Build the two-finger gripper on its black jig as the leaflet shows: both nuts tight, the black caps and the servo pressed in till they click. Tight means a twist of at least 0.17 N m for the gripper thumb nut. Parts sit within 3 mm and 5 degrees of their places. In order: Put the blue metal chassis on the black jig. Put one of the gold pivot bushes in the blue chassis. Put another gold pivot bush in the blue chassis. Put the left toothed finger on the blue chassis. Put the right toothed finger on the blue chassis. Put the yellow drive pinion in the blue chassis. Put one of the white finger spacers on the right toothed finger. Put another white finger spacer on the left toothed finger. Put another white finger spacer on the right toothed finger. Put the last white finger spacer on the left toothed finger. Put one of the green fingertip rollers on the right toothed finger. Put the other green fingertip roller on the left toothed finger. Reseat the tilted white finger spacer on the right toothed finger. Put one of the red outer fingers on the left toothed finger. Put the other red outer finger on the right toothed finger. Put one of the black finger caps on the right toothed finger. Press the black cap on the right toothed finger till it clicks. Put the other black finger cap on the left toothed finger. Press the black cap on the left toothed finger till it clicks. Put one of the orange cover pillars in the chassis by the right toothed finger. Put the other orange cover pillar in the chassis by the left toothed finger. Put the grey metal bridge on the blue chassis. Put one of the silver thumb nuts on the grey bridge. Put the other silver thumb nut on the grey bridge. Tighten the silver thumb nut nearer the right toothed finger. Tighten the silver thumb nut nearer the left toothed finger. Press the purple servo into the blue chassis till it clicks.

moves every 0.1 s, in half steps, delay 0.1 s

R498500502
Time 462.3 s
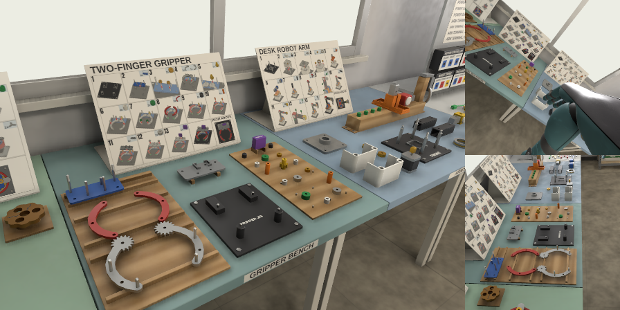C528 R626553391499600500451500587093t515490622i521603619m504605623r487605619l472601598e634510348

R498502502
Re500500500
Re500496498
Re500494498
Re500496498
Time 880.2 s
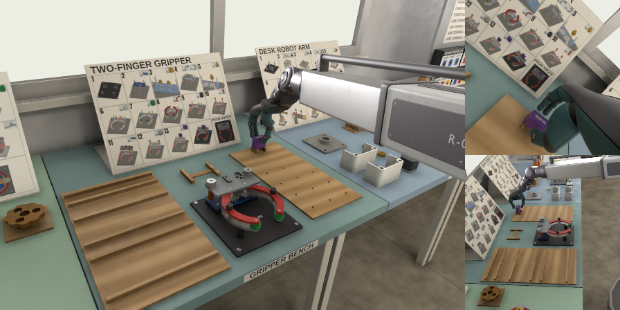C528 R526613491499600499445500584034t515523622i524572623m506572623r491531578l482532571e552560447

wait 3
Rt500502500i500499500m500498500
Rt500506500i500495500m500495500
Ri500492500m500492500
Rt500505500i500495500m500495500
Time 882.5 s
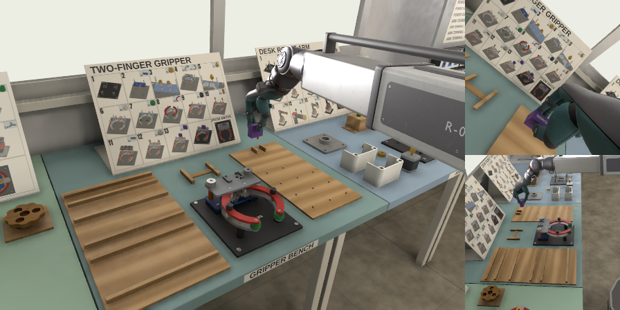C528 R519595469499600500445499584015t515532622i523562623m506562623r492528566l483531557e547544425

R470488407t501514495r500500497
R470488407
R470488407i499494498m499494497r500501498l501500500
R470488407
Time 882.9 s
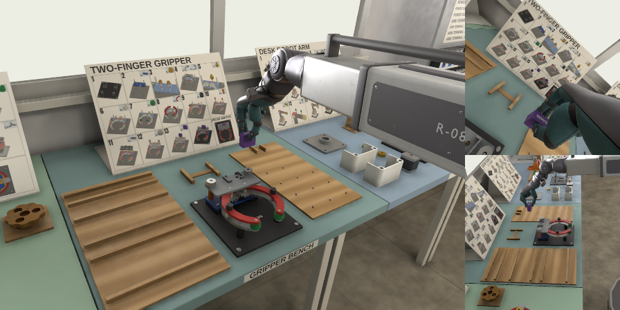C528 R513593448499600500445499584015t515532622i523562623m506562623r492528564l483531557e542541405

R472492411
R473500419t502516494i499492498m500492497
R477508430t502517494i499491498
R486520453
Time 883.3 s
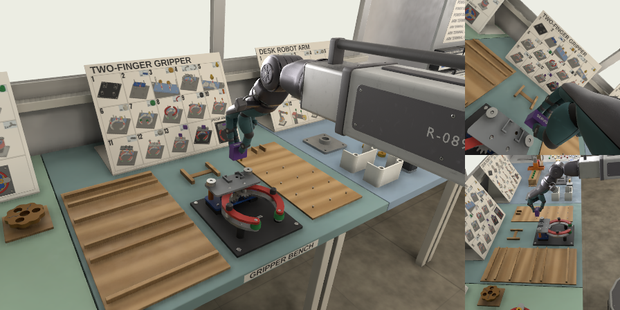C528 R507593430499600500445499584015t515532621i523563623m506562622r492529564l483531556e538541387

R493528479
R497520494
hold
hold
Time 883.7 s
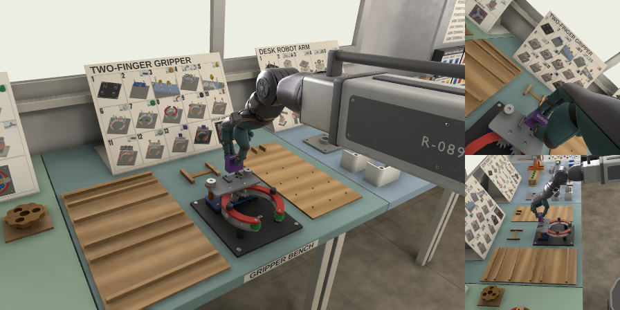C528 R506596426499600500445500584015t515532621i523563623m506563623r492529564l483531556e537544385

hold
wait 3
R500502502500502502500
R500504502503502504500
R500508502
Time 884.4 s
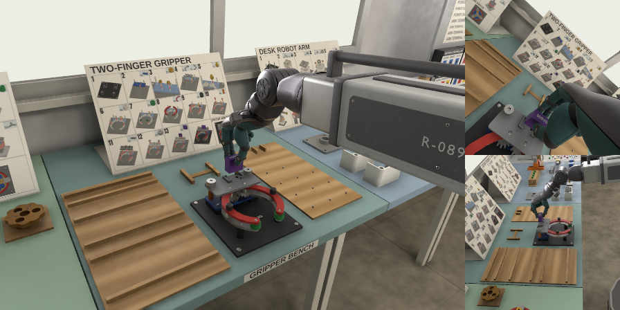C528 R506597427498600501446498584015t515532621i523563623m506563623r492529564l483531556e538545384

R502510502
R500510502
R500508502
R500506502
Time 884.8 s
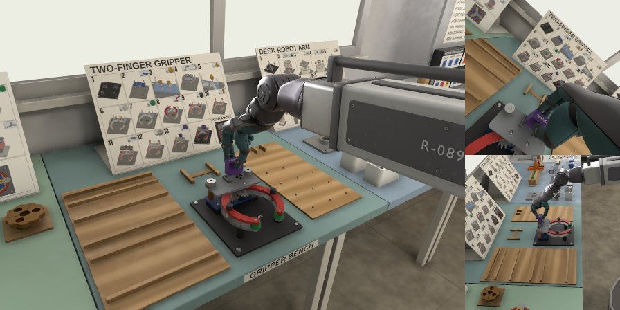C528 R506599427498600501446498584015t515532621i523563623m506563623r492529564l483531556e538547384

R500506502
R500506500
R500504500
R500504502
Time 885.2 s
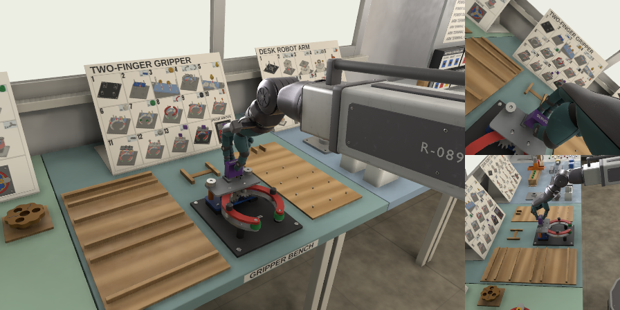C528 R506600426498600501446498584015t515532621i523563623m506563623r492529564l483531556e538548384

R500506502
R502506502
R502506502
R500506500
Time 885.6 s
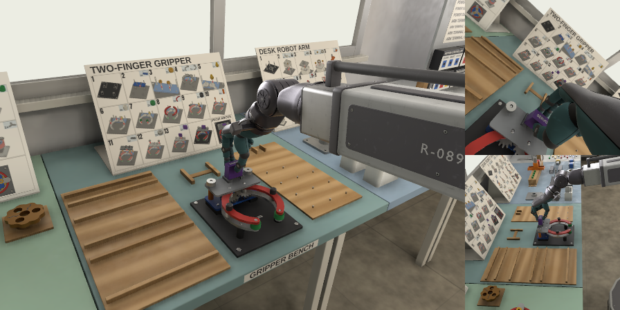C528 R506601427498600501446498584015t515532621i523562623m506563623r492529564l483531556e538548384

R500498502
hold
hold
hold
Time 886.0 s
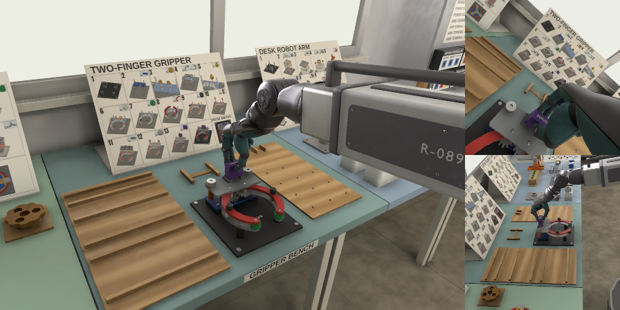C528 R506601427498600501446498584015t515532621i523563623m506563623r492529564l483531556e538548384

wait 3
R500502502
hold
R500504500
R502504500
R502504502
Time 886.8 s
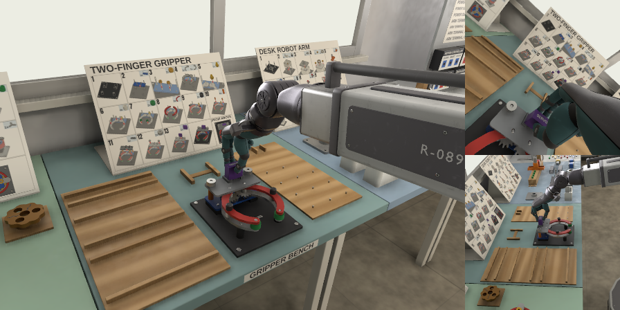C528 R506602427498600501446498584015t515532621i523563623m506563623r492529564l483531556e538549384

R500504502
hold
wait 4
Rt501515495m499491497
R498502500
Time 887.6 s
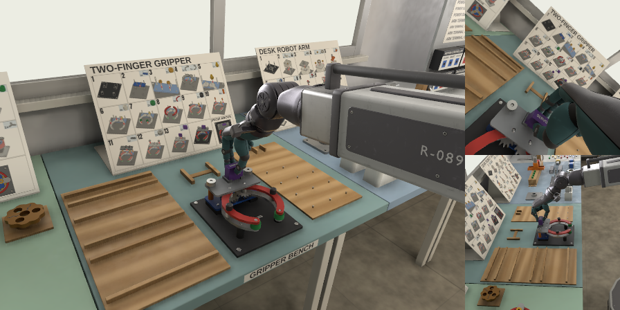C528 R506602427498600501446498584015t515532621i523562623m506563623r492529564l483531556e538549384

hold
R500500502
hold
hold
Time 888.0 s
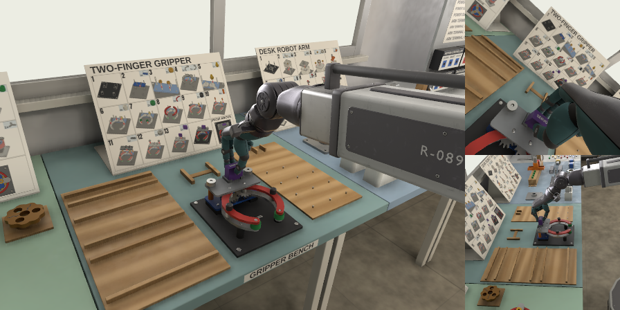C528 R506602427498600501446498584015t514532622i523562623m506562623r492529564l483531556e538549384

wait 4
Rt504525489i498486496m500487494l500500501
R500502502t504529486i498484495m500485492
Rt504530486i498483495m500484492
R500504500t504530486
hold
R500506500
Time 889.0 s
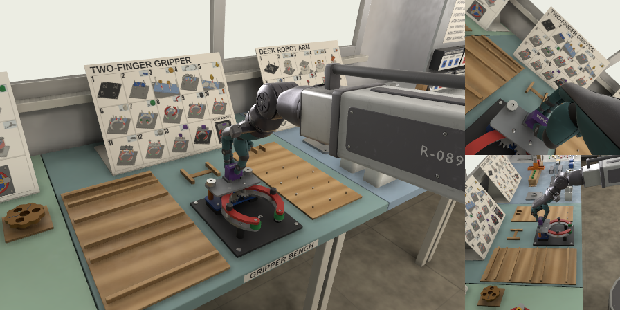C528 R506602427498600501446498584014t515532622i524561623m508562622r492529564l483531557e538549384

R500508500500500500500
R500508500
R500510500t504529487i497485496m497484493
hold
R500512500
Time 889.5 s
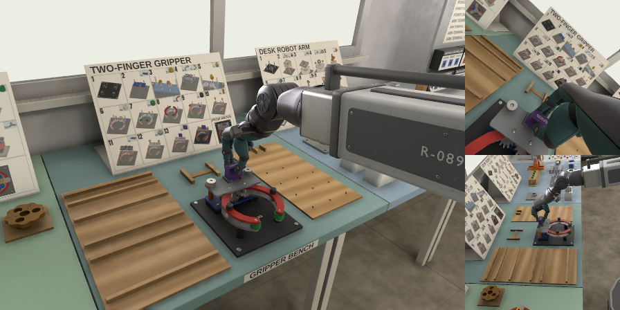C528 R506603427497600501446497584014t515533622i524561623m506562622r492529564l483531557e538550384

R500514502
Rt505530486i498484495
R502516502
hold
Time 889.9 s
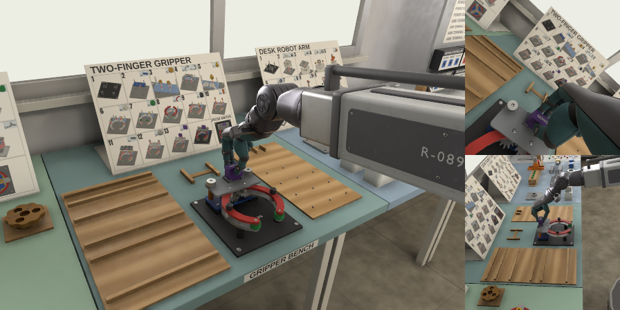C528 R506603427497600501446497584014t514533621i523561623m505562622r492529564l483531557e538550384

R500516500t505531485
R500518502
R500520502
hold
R500502502
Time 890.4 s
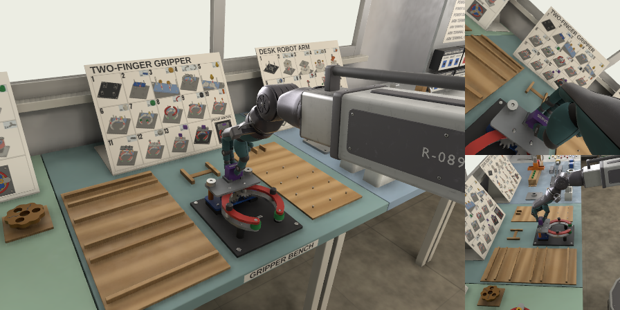C528 R506603427497600502446497584014t514533621i524561623m505562622r492529564l483531557e538550384

hold
R500504502
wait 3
R500502500t502518493i499491498m500491496
Rt500502500i500499500m500499500r500500499
R500500502t500499500i500501500m500501500r500500501
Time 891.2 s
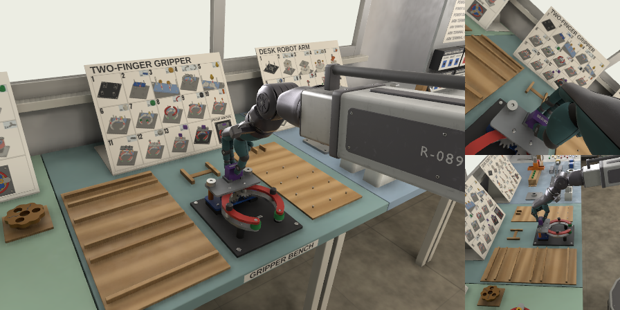C528 R506603427498600501446498584015t514532622i524562623m505563623r492529564l483531557e538550384

R500498502r499500500
Rt500500499m500501499r500500499
R500494502t500500499i500501500r500500499
R502478502t500496500i500505500m500504500
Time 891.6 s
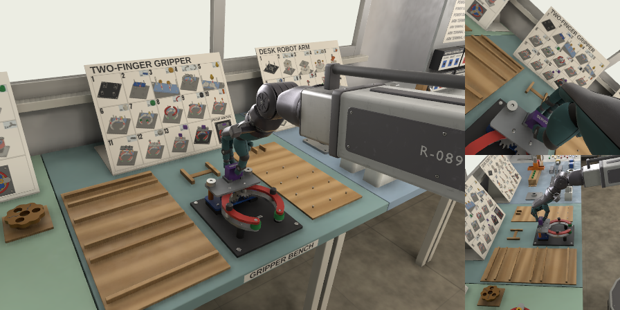C528 R506602427498600501446498584019t514530622i524564623m505564622r492529564l483531557e538549384

R502460500t501492500i500509500m500507500r499501505l500500506
R500440500t501490500i500511500m501510500r499501506l500500505
R500422500t501493500i500507499l500501509
R504416497r500501503l500501505
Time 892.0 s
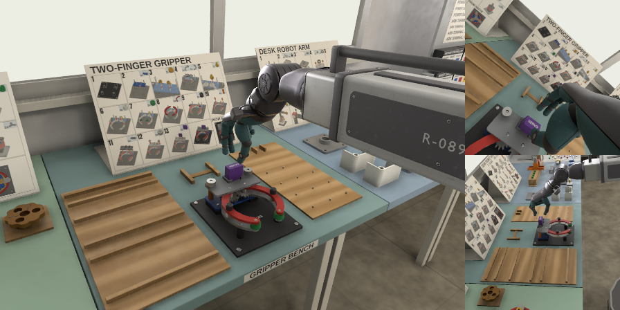C528 R506589426498600501446498584039t515521622i524574623m506574622r492530570l482531563e538538383

R505416495t500499500r500501503
R507430493r500501503l500501502
R507448493r500501503l500501502
R504472497r500501503l500501502
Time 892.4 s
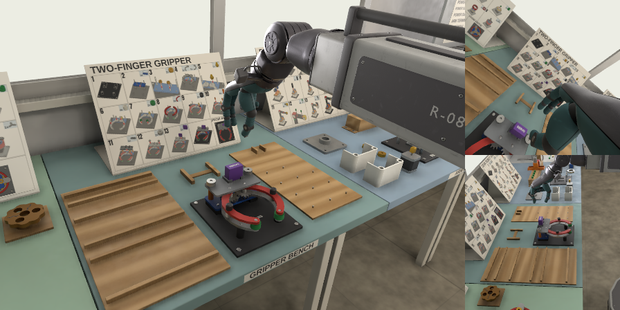C528 R507573424498600501446498584041t515519622i524575623m506575622r492531575l482532566e539526382

Rl500501502
Rr500500502l500500504
hold
hold
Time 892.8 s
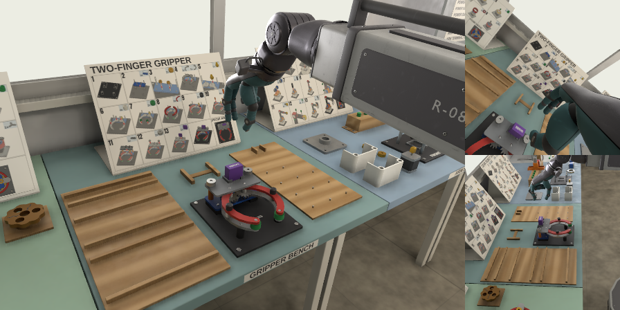C528 R507572424498600501446498584041t515519622i524575623m506575622r492532578l482532570e539525382

R500500502
hold
hold
hold
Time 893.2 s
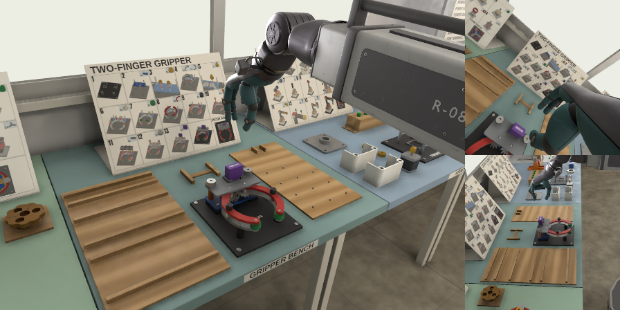C528 R507572424498600501446498584041t515519622i524575623m506575622r492532578l482532570e539525382

hold
hold
hold
hold
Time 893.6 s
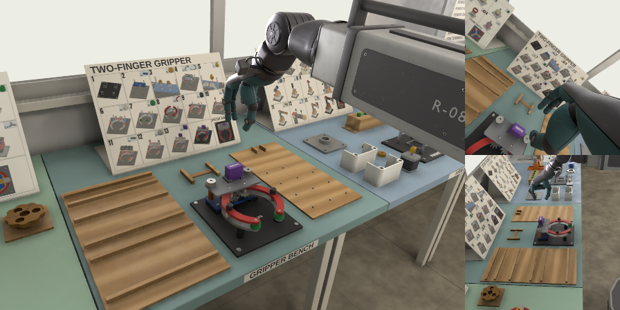C528 R507572424498600501446498584041t515519622i524575623m506575622r492532578l482532570e539525382

done
